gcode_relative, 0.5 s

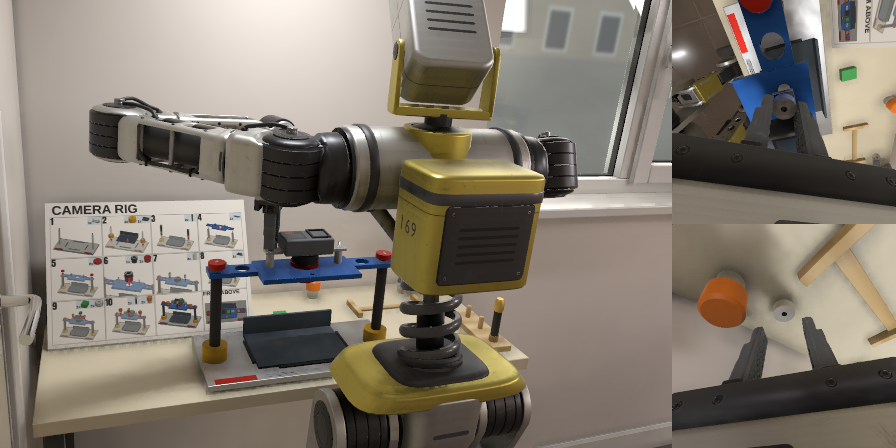R 594 -283 49, 20 28 -94, -82 57 0, 40. L 335 161 261, 0 -1 -100, 89 -46 0, 24. Base. Camera -772 477 668, 88 -36 -30, -35 -93 8

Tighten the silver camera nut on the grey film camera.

T2 G91 G1 X0.3 Y0.0 Z-0.9 A0.1 B0.2 C28.5 S39.3
